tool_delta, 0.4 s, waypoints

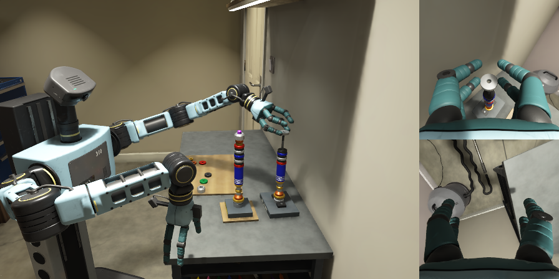R -81 550 658, 0 100 0, 31 0 95, 112, tips 19 -66 131, 19 66 131, -19 66 131, -19 -66 131. L 248 338 978, 67 39 -63, -68 1 -73, 24, tips 19 21 130, 19 -19 130, -19 -24 131, -19 24 131. Base. Camera 658, -1 36 93, 100 2 0

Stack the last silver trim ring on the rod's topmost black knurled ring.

R500500500 L484500506500500500501i500500499m500504499r500496499 B500500500
